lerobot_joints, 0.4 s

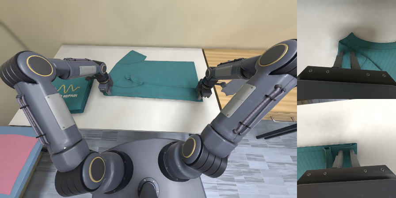R joints 29 32 1 103 -29 39 -87, 418 -400 16, 1 0 -100, -99 17 -1, 20. L joints 3 50 6 86 -33 49 -76, 538 195 17, 0 0 -100, 99 -17 0, 20. Torso joints 491. Base. Camera 40 -10 689, 51 -7 -86, -13 -99 0
{"right_j1.pos": 28.7, "right_j2.pos": 32.1, "right_j3.pos": 1.0, "right_j4.pos": 102.6, "right_j5.pos": -29.0, "right_j6.pos": 38.9, "right_j7.pos": -86.5, "right_grip.pos": 19, "left_j1.pos": 3.2, "left_j2.pos": 49.6, "left_j3.pos": 5.7, "left_j4.pos": 86.2, "left_j5.pos": -33.0, "left_j6.pos": 49.3, "left_j7.pos": -76.3, "left_grip.pos": 18, "t1.pos": 490.9, "forward.pos": 0.0, "left.pos": 0.0, "turn_left.pos": 0.0}

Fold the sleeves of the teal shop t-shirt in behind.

{"right_j1.pos": 28.9, "right_j2.pos": 31.1, "right_j3.pos": 0.5, "right_j4.pos": 105.2, "right_j5.pos": -29.5, "right_j6.pos": 37.7, "right_j7.pos": -86.3, "right_grip.pos": 19, "left_j1.pos": 3.4, "left_j2.pos": 48.3, "left_j3.pos": 5.3, "left_j4.pos": 89.4, "left_j5.pos": -33.4, "left_j6.pos": 47.6, "left_j7.pos": -75.6, "left_grip.pos": 18, "t1.pos": 490.3, "forward.pos": 0.0, "left.pos": 0.0, "turn_left.pos": 0.0}
